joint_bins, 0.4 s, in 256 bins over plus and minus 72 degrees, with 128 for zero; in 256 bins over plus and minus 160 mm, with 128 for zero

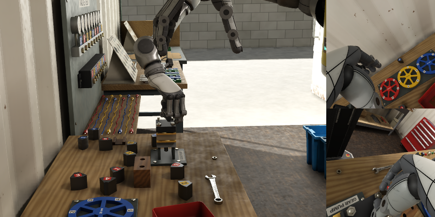R joints 91 57 -127 91 -23 51 57, 529 -195 978, 1 1 -100, -58 81 0, 9, tips 17 33 123, 18 69 124, 7 47 80, -11 43 71. L joints 85 102 -66 122 -92 67 -136, 500 342 1266, 0 0 -100, -100 0 0, 104, tips 9 10 133, 25 -112 135, 6 -113 135, -11 -113 131. Torso joints 831. Base. Camera 571 1071 1349, -1 -97 -25, -100 2 -2

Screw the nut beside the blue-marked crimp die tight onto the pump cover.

133 107 130 112 100 167 80 21 128 128 128 128 128 128 128 128 128 128 128 128 128 128 128 128 128 128 128 255 128 128 128 128 128 128 128 128 128 128 128 128 128 128 128 128
